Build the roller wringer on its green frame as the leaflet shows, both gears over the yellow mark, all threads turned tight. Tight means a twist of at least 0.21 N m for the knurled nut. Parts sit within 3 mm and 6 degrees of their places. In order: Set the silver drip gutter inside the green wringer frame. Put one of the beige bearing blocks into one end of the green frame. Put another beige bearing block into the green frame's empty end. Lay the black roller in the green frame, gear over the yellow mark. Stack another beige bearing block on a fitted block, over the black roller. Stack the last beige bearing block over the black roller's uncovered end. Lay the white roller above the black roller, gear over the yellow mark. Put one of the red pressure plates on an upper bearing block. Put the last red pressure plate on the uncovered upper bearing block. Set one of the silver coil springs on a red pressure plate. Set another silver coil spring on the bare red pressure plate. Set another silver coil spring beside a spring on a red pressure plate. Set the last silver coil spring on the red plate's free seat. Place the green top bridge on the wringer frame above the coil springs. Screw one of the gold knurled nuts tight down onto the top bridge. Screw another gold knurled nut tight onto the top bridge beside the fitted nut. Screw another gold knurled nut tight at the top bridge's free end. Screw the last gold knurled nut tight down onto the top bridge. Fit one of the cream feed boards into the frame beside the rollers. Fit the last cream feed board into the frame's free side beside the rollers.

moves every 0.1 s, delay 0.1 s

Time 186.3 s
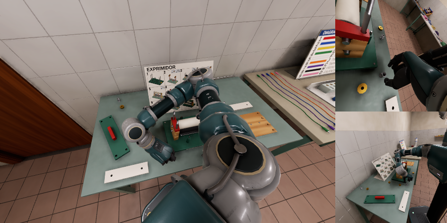C552 R496636291499600500593501463039t515519625i524573626m506574625r490540566l479539559e535573343 E457552

hold
hold
R499509499t500504500i500496500m500498500
R500519500t500506500i500494500m500495500
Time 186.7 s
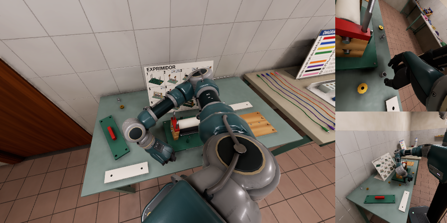C552 R496638292499600500593501463039t515520625i524574626m506574625r490540567l479539560e535574343 E457552

R500520500i500494500
R500517499t500505500i500494500m500495500
R500513498t500505500i500494500m500495500
R500509498i500494500m500495500
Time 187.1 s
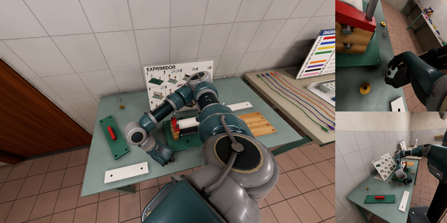C552 R496645292499600500593500463027t515526625i524567626m506568625r490540567l479539560e534578342 E457552

R500504499t500505500i500493500m500495500
Rt500505500i500493500m500495500
Rt500505500i500493500m500495500
Rt500503500m500495500
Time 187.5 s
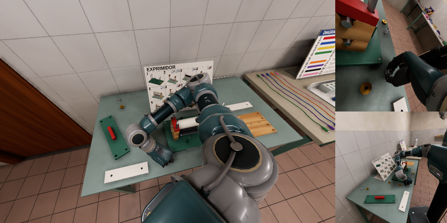C552 R496647292499600500593501463015t515531625i524559626m506562625r490540567l479539560e534578342 E457552

Rt500500499i500499499m500495500
Rt500505499i499496499m500499500r500500499
R500499499t501511497i499495498m500498498r500500498l500500498
R500497499t501513497i499494498r500500497l501500497
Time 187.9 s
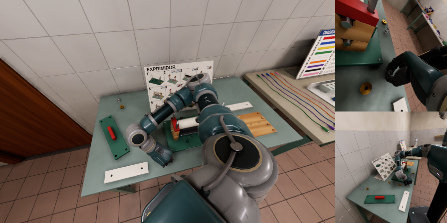C552 R496647292499600500593501463012t515531625i524557626m506560626r490540566l479539560e534578342 E457552

R500491498t501511497m500496498r500500497
R500487498i499494498m500495498r500500497l501501497e500491502
R499488499t502511497r500500497
R499491499i498493498r500500497l500500498
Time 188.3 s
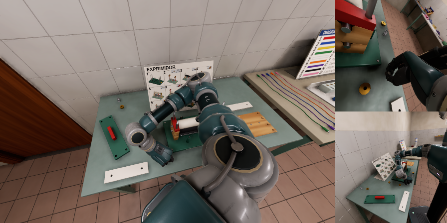C552 R496642292499600500593501463010t514533624i524556626m506560625r490540562l479540556e534575343 E457552

R500495499r500500497l500500498
hold
Rr500501497l500501498
hold
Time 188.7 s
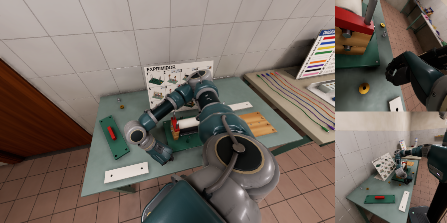C552 R496641292499600500593501463010t515533625i524556626m506560625r490540559l479540554e534575343 E457552

R500498499l500501498
R502489504500505500500t502512497r499501498l500501498
R504478510500512500500m499494498
R508466516500519500500
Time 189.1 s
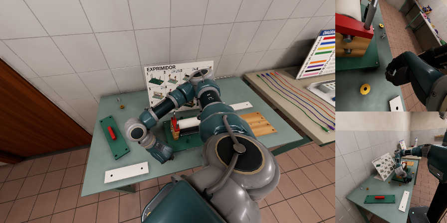C552 R498635295499600500588501452010t515533625i524556626m506560625r490542556l478542551e539572343 E457552

R509457521500524500500t503513496r500502499
R511451522501526500500
R511448520501527500500t503514495i498492497m500494497
R512447517500526499500
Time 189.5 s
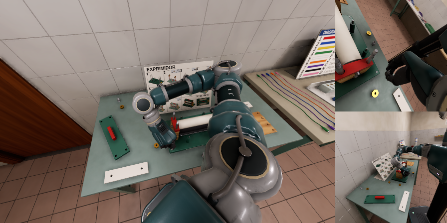C552 R502613305499600501563501422010t515533624i524556626m506560625r490543556l478542551e559561340 E457552

R513448516500524499500t502514496
R515456519500523500500
R516466522500522500500
R515477521500518499500
